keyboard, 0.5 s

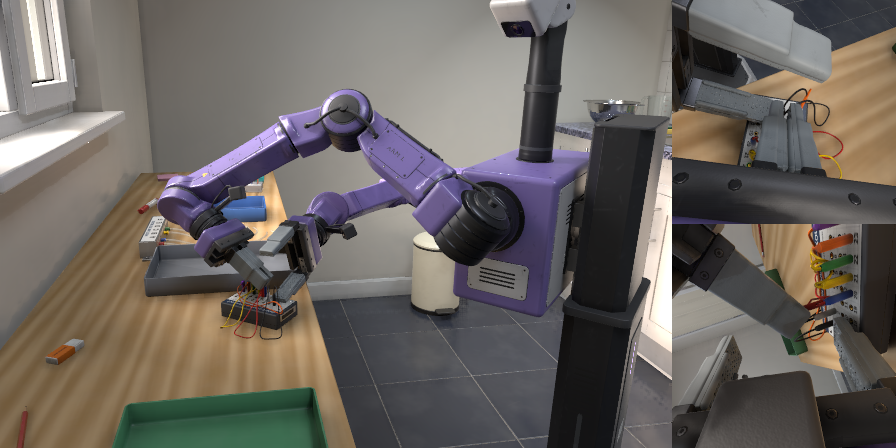R -104 372 931, -42 28 -86, 17 96 23, 90. L -130 383 934, 72 58 -38, -46 0 -89, 4. Camera 459, 0 29 96, 100 0 0

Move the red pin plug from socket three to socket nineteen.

R> z4 L> d10 w18 x4
